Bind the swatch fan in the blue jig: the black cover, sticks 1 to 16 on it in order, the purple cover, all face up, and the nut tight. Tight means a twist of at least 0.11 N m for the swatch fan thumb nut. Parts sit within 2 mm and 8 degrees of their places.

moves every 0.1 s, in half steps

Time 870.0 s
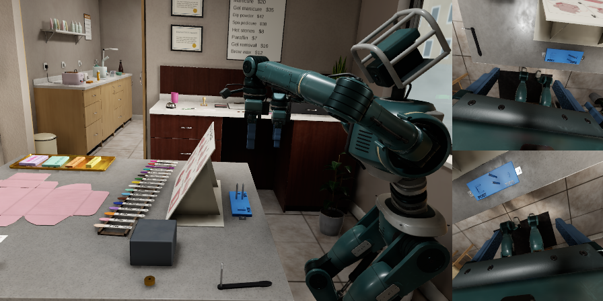C516 R553578573500600499510501600110e586536640 L522562497500600500509500600110e569519440

hold
R500496500 L500496500
R500484500e500484500 L500484500e500484500
R500466500e500466500 L500466500e500466500
R500452500e500454500 L500452500e500454500
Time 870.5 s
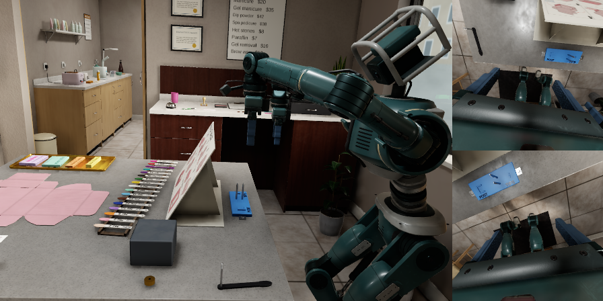C516 R553575573500600499510501600110e586533640 L522558497500600500509500600110e569516440

R500446500e500452498 L500444500e500452502
R500448500e500452498 L500448500e500452502
R500452500e500454500 L500454500e500454500
R500456500e500454500 L500456500e500454500
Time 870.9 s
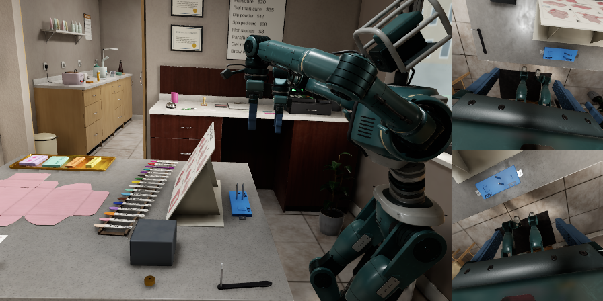C516 R553565573500600499510501600110e586523640 L522548497500600500509500600110e569506440

R500458500e500456500 L500456500e500456500
R500458500e500458500 L500458500e500458500
R500466500e500462500 L500466500e500462498
R500480500e500472502 L500480500e500472496
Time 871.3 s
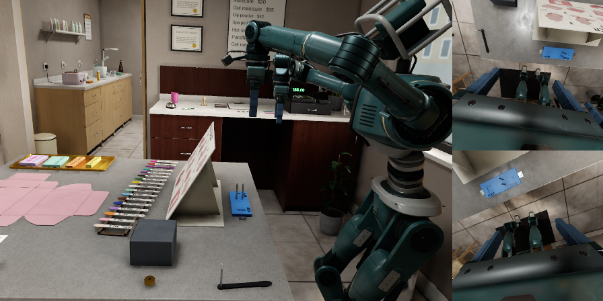C516 R553555573500600499510501600110e586514640 L523538498500600500509500600110e569497440

hold
hold
hold
hold
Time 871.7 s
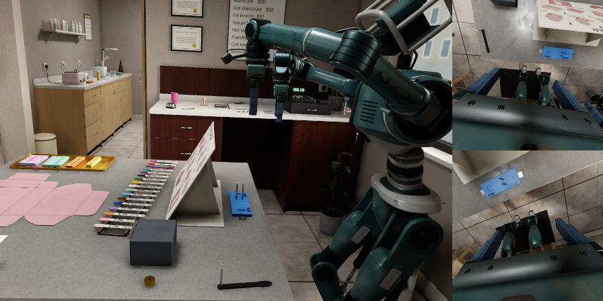C516 R553555573500600499510501600110e586512640 L522538497500600500509500600110e569495440

hold
L500500500 B504499503
B515495512
B531490523
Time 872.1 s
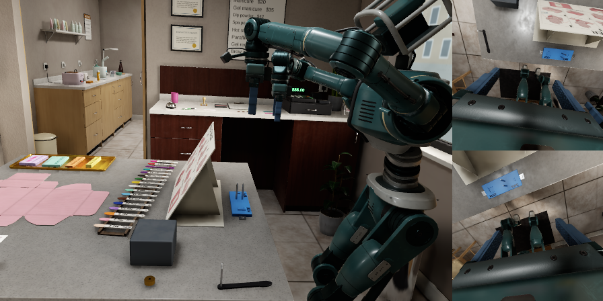C516 R549554573499600500508501600110e582512640 L521537496499600500507500600110e568495440

B545486533
B554484539
B556483542
B555484541
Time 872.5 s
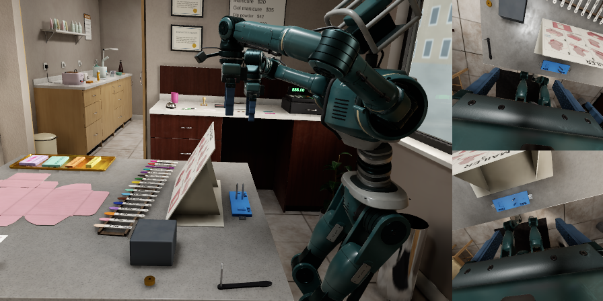C516 R522555569500600499496501600110e550512640 L502538490500600500495500600110e558495439

B548486536
B537489528
B521493517
hold
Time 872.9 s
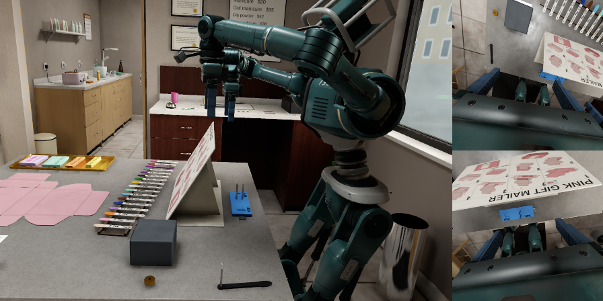C516 R506555565500600499489501599110e525512638 L492538485500600500488500599110e550495438

hold
hold
hold
hold
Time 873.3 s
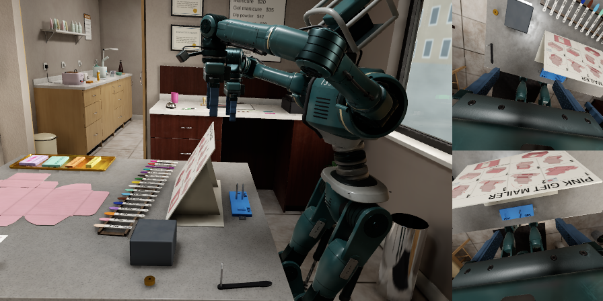C516 R508554566500600499489501599110e526512638 L493538485500600500488500599110e550495438

hold
hold
R486496497 L502510492500498500460
R467490492500502502500 L503524480500494500460
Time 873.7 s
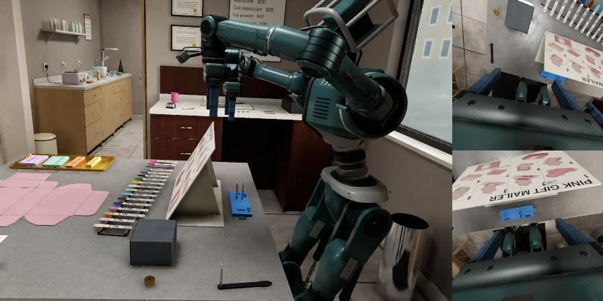C516 R505554565500600499490501599110e526512637 L493539484500600500487500599101e550496438

R437480482500502506500 L508548461500488500460
R410472475500502508500 L513568443500484500460
R386474469499504510500 L516584429500480500460
R376488465499504510500 L515594423500478500460
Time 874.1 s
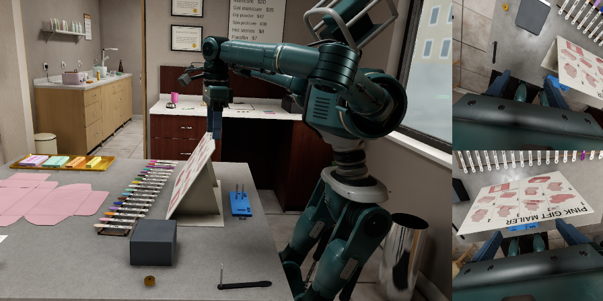C516 R486549560494600499492501600110e521510629 L496554472500600500475500597065e555502429

R380524469499504512500 L515598421500476500460e541542451
R392560472501504512500 L517598421500476500467e542540457
R410592477501506512500 L519596421500476500500e542540461
R427608480499504512500 L517598421500476500500
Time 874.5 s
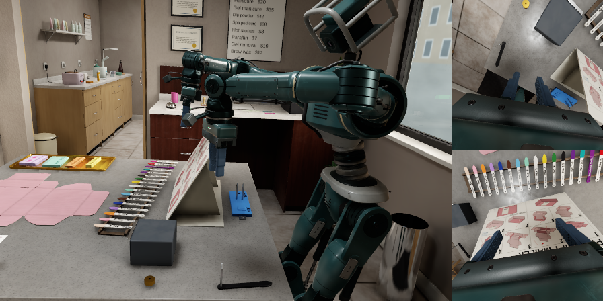C516 R465562555487599500496500600110e516515616 L500575455500600500459500591029e564511420

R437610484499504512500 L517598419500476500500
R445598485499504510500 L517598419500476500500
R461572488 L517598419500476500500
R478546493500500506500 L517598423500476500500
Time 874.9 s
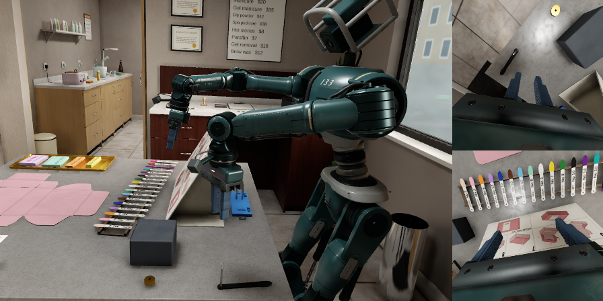C516 R455579553483598500498500600110e514525610 L503593440500600500446500584028e571520414

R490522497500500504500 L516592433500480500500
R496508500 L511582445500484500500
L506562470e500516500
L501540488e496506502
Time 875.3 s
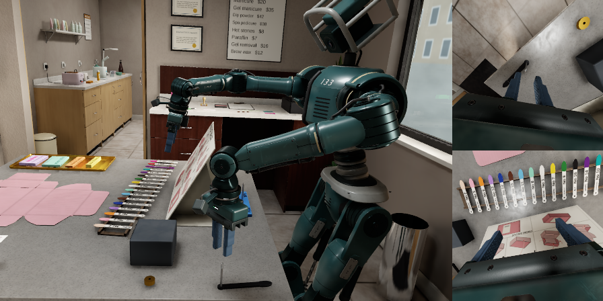C516 R454582552481598500498500600110e514526609 L505611429500600500436500577028e573526413

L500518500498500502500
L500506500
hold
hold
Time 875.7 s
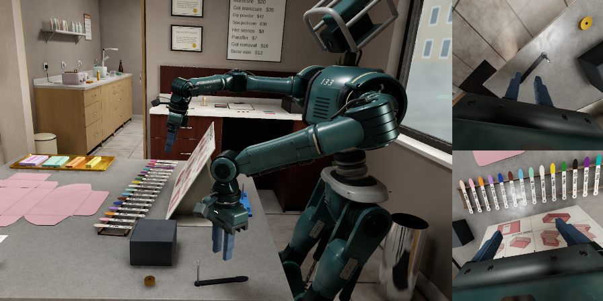C516 R454582552481598500498500600110e514526609 L505613429500600500436500577028e572527413

hold
hold
L488500503500498500500
L474502506500496500500
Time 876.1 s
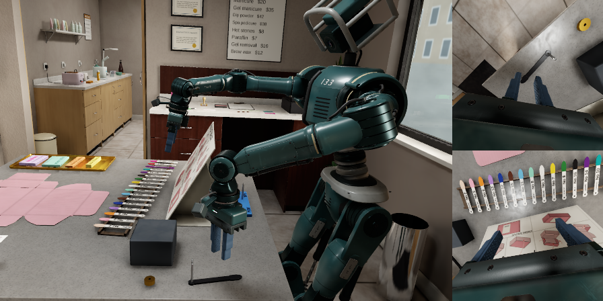C516 R454582552481598500498500600110e514526609 L504613429499600500436500576028e571527413

L450504509502494498500
L435506512502492498500
L440516510500492500500
L458530507
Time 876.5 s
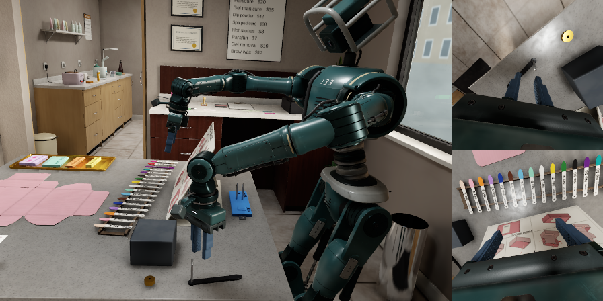C516 R454582552481598500498500600110e514526609 L492615431501600500432500573028e561529419

L480542503
L492546500
L498542500
L500532500
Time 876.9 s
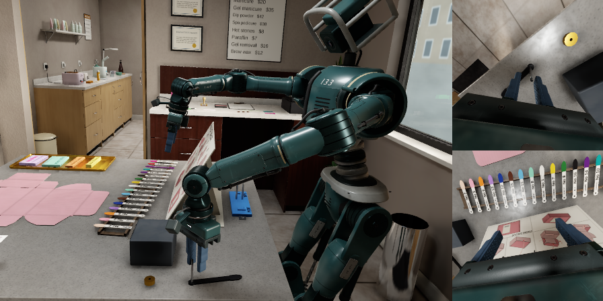C516 R454582552481598500498500600110e514526609 L490624431500600500432500573028e556534423

L500518500
L500506500500498500472
hold
L500498500500500500500
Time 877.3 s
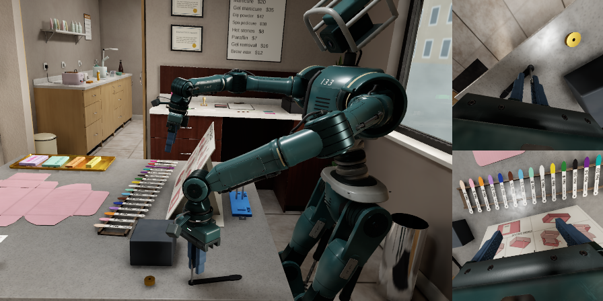C516 R454582552481598500498500600110e514526609 L490625431500600500431500572011e556535423

hold
hold
hold
L500498500
L500486500
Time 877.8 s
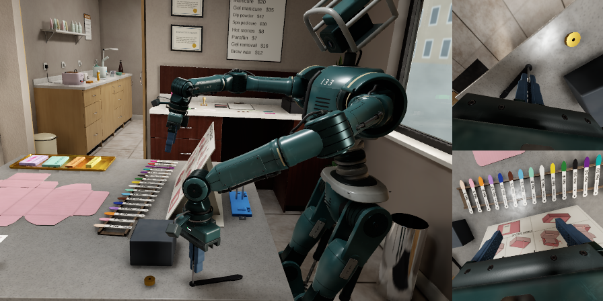C516 R454582552481598500498500600110e514526609 L490625431500600500431500573004e556535423

L502472504500498500500
L513448515500492500500e517462485
L528428532500484498500e529452476
L549420553500474498500
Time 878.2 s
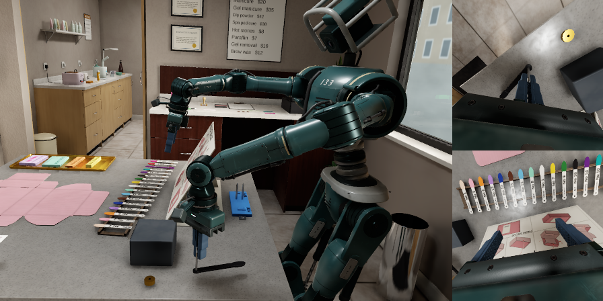C516 R454582552481598500498500600110e514526609 L492618433500600500429500570004e560528420

L564426570500466498500
L571430580502460498500
L571432582502458498500
L569436586502458496500
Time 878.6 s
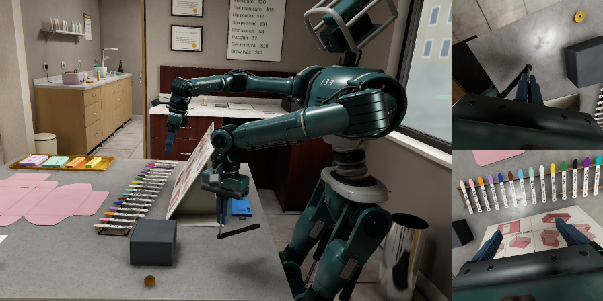C516 R454582552481598500498500600110e514526609 L505602448500600501413500550004e569521415

L568442590502458496500
L562452602502456498500e494472506
L553468609500456498500
L543484618500456498500
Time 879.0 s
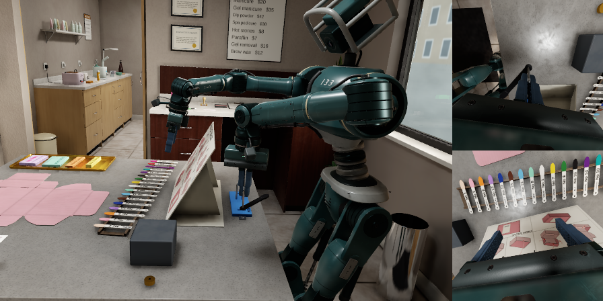C516 R454582552481598500498500600110e514526609 L520590471501600501402500518004e568516416

L536494624502456498500
L526502627504456498500
L514508629504456498500e409490578
L502514630502458500500e405488594
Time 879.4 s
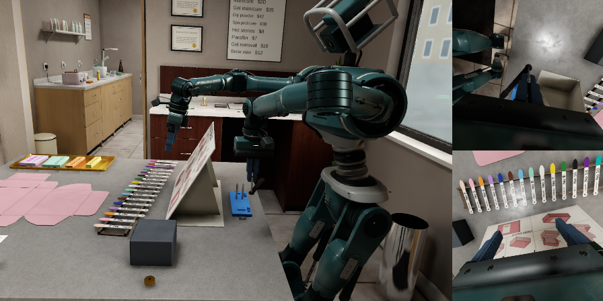C516 R454582552481598500498500600110e514526609 L526590497502600503401502486004e551514428

L492516629502458500500
L486518627502458500500
L481518623504460500500
L483524609502466502500
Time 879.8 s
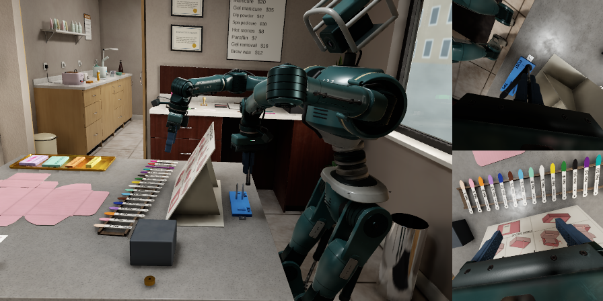C516 R454582552481598500498500600110e514526609 L523593523501600504409503459004e535515451

L485530589502472502500
L489532555502482502500
L493530522
L496520502
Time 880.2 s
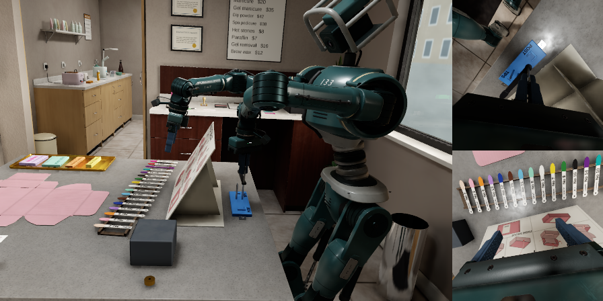C516 R454582552481598500498500600110e514526609 L521600536500600505415502447004e529519463

hold
L498500498500498500500
hold
hold
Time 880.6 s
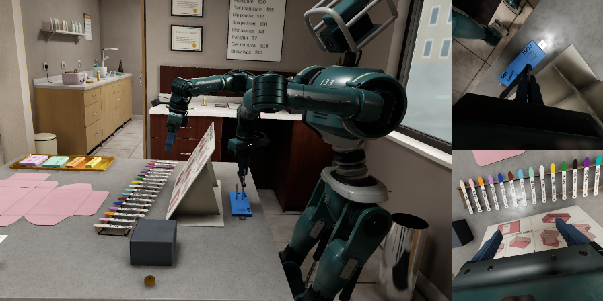C516 R454582552481598500498500600110e514526609 L521601536500600505416502446004e529520463

L500506502504502502500
L500512502508504506500
L500516502512504507500
L498514504512502507500e505502484
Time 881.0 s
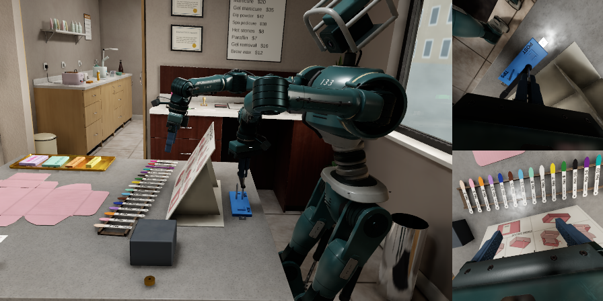C516 R454582552481598500498500600110e514526609 L521603536497599510415503448004e530522461

Re500494498 L500516504508502506500e502504494
L500514502504502504500
L500512500
L500512500
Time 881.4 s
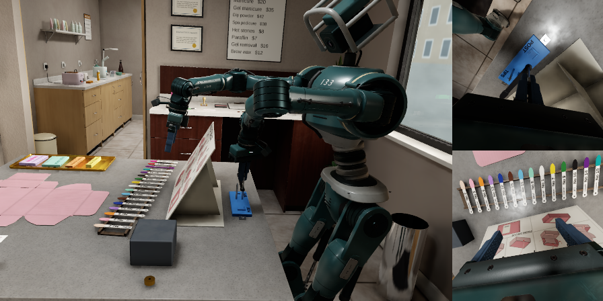C516 R454582552481598500498500600110e514525609 L521606537494599514414502449004e530523460

L500510500
L500510500
L500512500
L500512500
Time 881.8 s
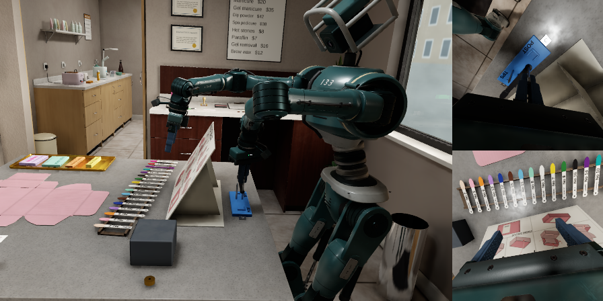C516 R454582552481598500498500600110e514525609 L521608537494599514414503449004e530524460

L500512500
L500512500
hold
hold
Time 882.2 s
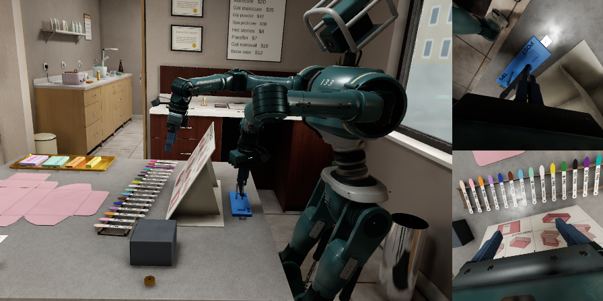C516 R454582552481598500498500600110e514525609 L521610537494599514414502449004e530526461

hold
L500508500
L500518500
L500534500
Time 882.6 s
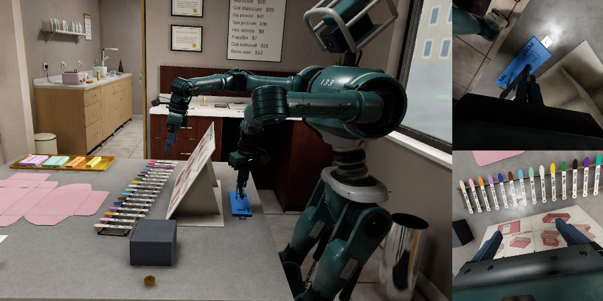C516 R454582552481598500498500600110e514525609 L521613537494599514414502449004e530527461

L500546500
L500550500
L500544498
L499528490
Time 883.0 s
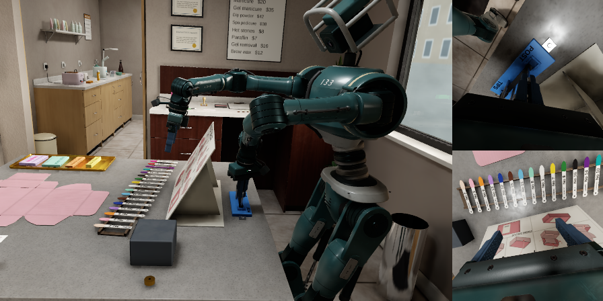C516 R454582552481598500498500600110e514525609 L521622537494599514414503449004e529533462

L501514482
L503512478500500500500
L503512478
L501512484492500498500
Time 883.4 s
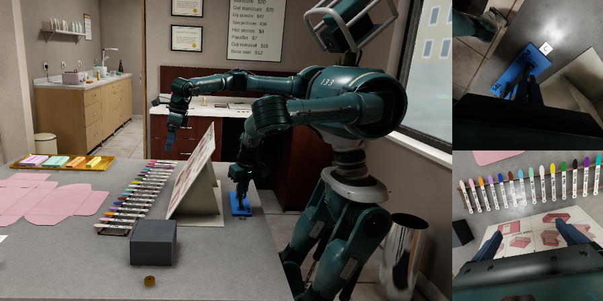C516 R454582552481598500498500600110e514525609 L521622534494599516414503449004e530533459

L500512492486498499524
hold
L500504500496500500500
hold
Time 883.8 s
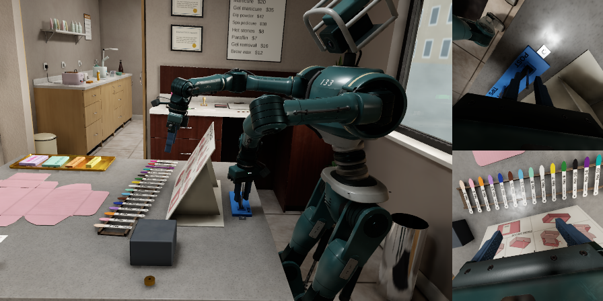C516 R454582552481598500498500600110e514525609 L522624533494599510414500448028e529533462

L500496500
L500484500
L500468502
Re500502500 L504438502e502456492
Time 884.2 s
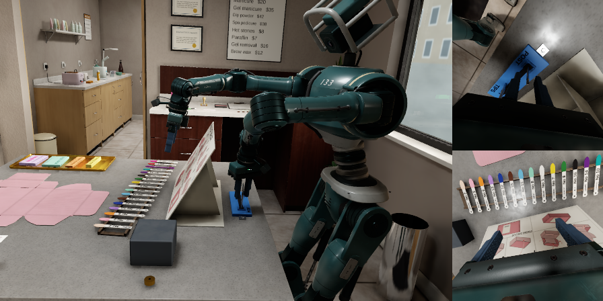C516 R454582552481598500498500600110e514525609 L522619533494599510414500448028e529531462

L512410503e505440486
Re498498500 L529392508502500500500e509432483
L547384515504500500500e511432487
L555380519504500500500e511430491
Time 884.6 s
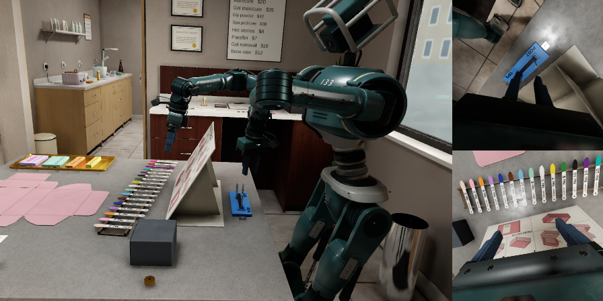C516 R454581552481598500498500600110e514525609 L527599535494599511414500448028e531517459

L559384516504500500500e516434495
L555390517e516436497
L551404513502500498500e516446501
L537430512502502498500e512460501
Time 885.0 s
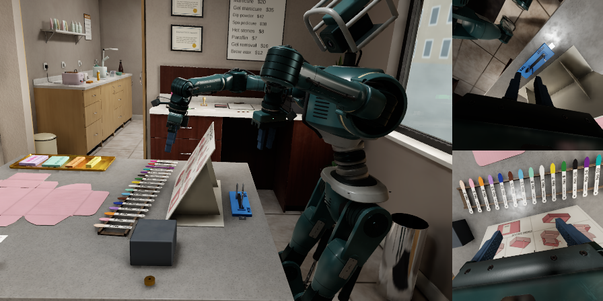C516 R454582552481598500498500600110e514525609 L539574539494599514414502448028e534504458

L520458507
L508482504502500500500
L502494502
hold
hold
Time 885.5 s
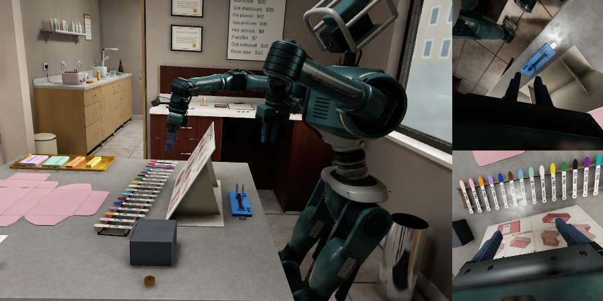C516 R454582552481598500498500600110e514525609 L541570539494599515414502449028e536501458

hold
B508497497
B523491491
B538484485
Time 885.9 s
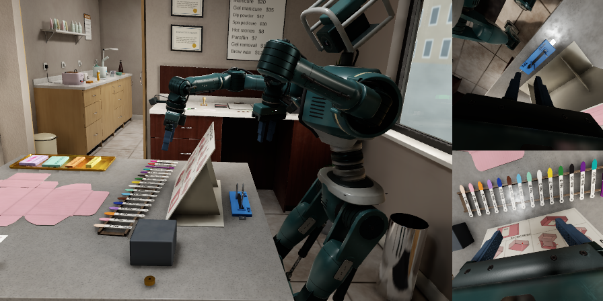C516 R449581556480598500500500600110e511525611 L536570542494599515413502450028e531501460

B547480482
B548479482
L502500500 B543482484
B530488488
